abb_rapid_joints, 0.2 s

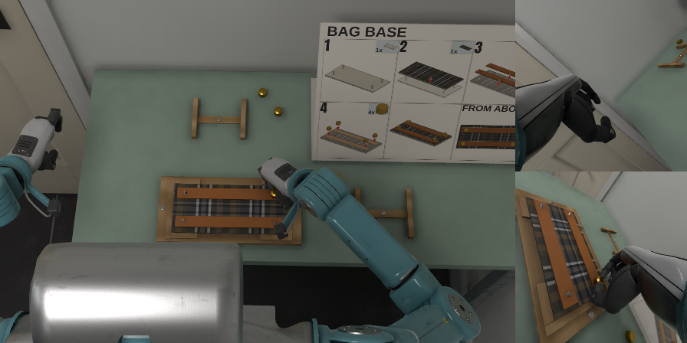R joints 27 36 -40 115 34 -67 13, 446 -139 22, 0 0 -100, 81 58 0, 4, tips 18 32 107, 18 60 109, 6 44 70. L joints 38 70 -56 125 4 -44 72, 504 274 119, 41 -7 -91, -89 16 -42, 19, tips 17 -23 106, 17 -70 108, 6 -43 74. Torso joints 308. Base. Camera -52 -124 1310, 39 2 -92, 3 -100 -1
T_ROB_R: MoveAbsJ [26.7,36.2,-39.8,114.9,33.8,-67.1,12.6], vmax, fine, tool0;
T_ROB_R: g_MoveTo 4.3;
T_ROB_R: Set_thumb [17.8,32.5,107.1];
T_ROB_R: Set_index [18.4,59.8,109.4];
T_ROB_R: Set_middle [6.4,43.7,69.6];
T_ROB_L: MoveAbsJ [37.9,70.2,-56.4,125.2,4.2,-43.9,71.6], vmax, fine, tool0;
T_ROB_L: g_MoveTo 18.7;
T_ROB_L: Set_thumb [17.2,-23.1,106.4];
T_ROB_L: Set_index [17.0,-70.3,107.8];
T_ROB_L: Set_middle [6.4,-43.3,74.2];
Set_torso [307.9];
Set_base [0.0,0.0,0.0];

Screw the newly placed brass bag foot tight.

T_ROB_R: MoveAbsJ [26.7,36.1,-39.9,115.0,33.6,-67.2,12.7], vmax, fine, tool0;
T_ROB_R: g_MoveTo 8.9;
T_ROB_R: Set_thumb [19.4,29.4,106.0];
T_ROB_R: Set_index [17.4,64.0,108.3];
T_ROB_R: Set_middle [6.4,43.7,68.9];
T_ROB_L: g_MoveTo 18.8;
T_ROB_L: Set_thumb [16.8,-23.0,106.8];
T_ROB_L: Set_index [16.8,-70.2,107.1];
T_ROB_L: Set_middle [6.4,-43.4,74.2];
Set_base [-0.1,-0.2,0.0];
